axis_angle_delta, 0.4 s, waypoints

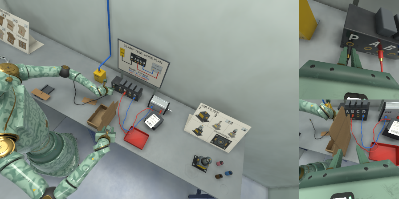R 539 -215 1099, 30 72 -62, 93 -37 2, 42. L 663 225 919, 58 49 -65, 68 -73 7, 13. Base. Camera 501 -604 2064, 33 46 -83, 92 -35 17

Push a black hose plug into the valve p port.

right position: 0.1 0.1 -0.1; rotation: -0.42 0.90 0.13 0.1
left position: 1.5 1.6 0.0; rotation: 0.61 -0.77 0.18 0.6; gripper: 0.0
base: 0.0 0.0 0.0
